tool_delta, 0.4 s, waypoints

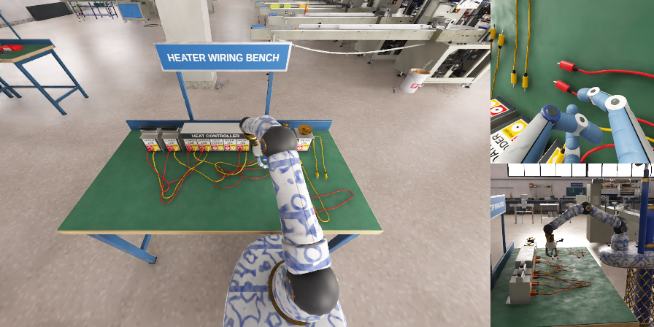R 127 660 581, 46 88 -13, -85 48 22, 26, tips 0 28 102, 15 9 147, -15 9 146. Base. Head 0 49. Camera 711, 0 75 66, 100 0 0

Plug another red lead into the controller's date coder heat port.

R494501500500500500499t500500501i500500500m500501501 B500500500
